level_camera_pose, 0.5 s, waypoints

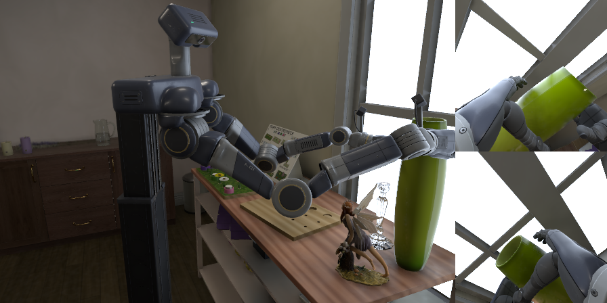R 574 207 918, 22 21 95, 97 0 -23, 96, tips 15 -21 118, 21 115 119, 4 116 120, -12 116 116, -28 113 96. L 570 271 973, 35 21 -91, -93 0 -36, 96, tips 15 28 114, 21 -122 114, 4 -123 115, -13 -123 111, -29 -119 90. Base. Camera 638, 0 25 97, 100 2 0
R644552480522521595597500477096t500500500i500500500m500500500r500500500l500500500 L643568493535521409407500464096t500500500i500500500m500500500r500500500l500500500 B500500500

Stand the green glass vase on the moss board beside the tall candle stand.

R645553486522521595597500477096m500500499 L645569487535521409407500464096r500499500
